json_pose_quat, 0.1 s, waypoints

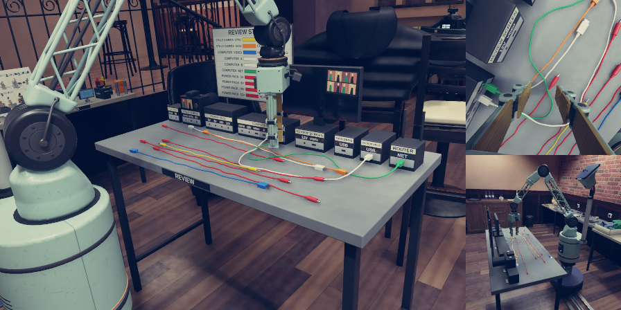R 684 -179 73, 1 1 -100, -92 -39 -1, 56. Base. Camera -251 -874 466, 67 65 -36, 67 -74 -8
{"arm": {"position": [0.684, -0.179, 0.073], "rotation": [0.006, -0.835, 0.551, -0.001], "gripper": 0.056}, "base": [0.000, 0.000, 0.000]}

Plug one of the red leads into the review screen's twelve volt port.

{"arm": {"position": [0.668, -0.194, 0.072], "rotation": [0.002, -0.722, 0.692, 0.000]}}
